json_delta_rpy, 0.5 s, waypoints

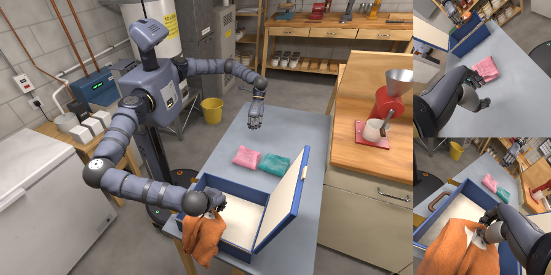R 467 -422 127, 0 0 -100, 13 99 0, 1, tips 16 41 123, 21 57 125, 4 57 124, -13 53 122, -27 55 109. L 519 132 136, 0 5 -100, 3 100 5, 35, tips 15 -22 124, 21 -72 125, 4 -72 125, -12 -72 122, -28 -74 109. Base. Camera 661 -824 854, -31 70 -64, 94 34 -9

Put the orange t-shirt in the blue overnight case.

{"right": {"position": {"x": 1.9, "y": 18.1, "z": -8.0}, "rotation": {"roll": 0.1, "pitch": 0.0, "yaw": 0.0}, "thumb": {"thumb_x": -0.4, "thumb_y": 5.3, "thumb_z": -2.0}, "index": {"index_x": -0.5, "index_y": -4.1, "index_z": -1.7}, "middle": {"middle_x": 0.1, "middle_y": -1.4, "middle_z": -0.7}, "ring": {"ring_x": 0.0, "ring_y": -0.1, "ring_z": 0.0}, "little": {"little_x": -0.4, "little_y": 0.5, "little_z": 0.0}}, "left": {"position": {"x": -0.2, "y": 0.3, "z": 0.0}, "thumb": {"thumb_x": 0.2, "thumb_y": -0.2, "thumb_z": 0.0}, "index": {"index_x": 0.0, "index_y": 0.4, "index_z": 0.0}, "middle": {"middle_x": 0.0, "middle_y": -0.1, "middle_z": 0.0}, "ring": {"ring_x": 0.0, "ring_y": -0.1, "ring_z": 0.0}, "little": {"little_x": 0.1, "little_y": 0.2, "little_z": 0.0}}}
